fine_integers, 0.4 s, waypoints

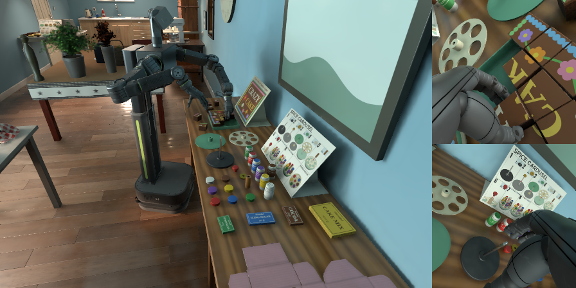R 393 -380 288, 0 0 -100, 100 0 0, 81, tips 13 -10 103, 18 89 104, 3 90 105, -11 90 102, -24 88 86. L 504 43 48, -9 23 -97, -37 90 24, 33, tips 13 -16 104, 20 -62 106, 6 -62 105, -9 -36 48, -18 -35 43. Base. Camera 671 -1563 806, -12 84 -53, 99 16 2
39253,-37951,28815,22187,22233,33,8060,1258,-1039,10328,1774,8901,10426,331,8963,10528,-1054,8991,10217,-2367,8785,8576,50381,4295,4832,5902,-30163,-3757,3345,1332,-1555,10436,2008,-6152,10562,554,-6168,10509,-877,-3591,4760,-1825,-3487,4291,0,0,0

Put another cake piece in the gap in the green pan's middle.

39242,-37932,28833,22188,22237,19,8060,1252,-1034,10329,1776,8898,10428,330,8961,10529,-1056,8989,10218,-2367,8783,8577,50423,4101,5476,5906,-30172,-3732,3602,1341,-1457,10435,2012,-6365,10568,560,-6372,10509,-898,-3616,4759,-1784,-3442,4324,-5,15,0
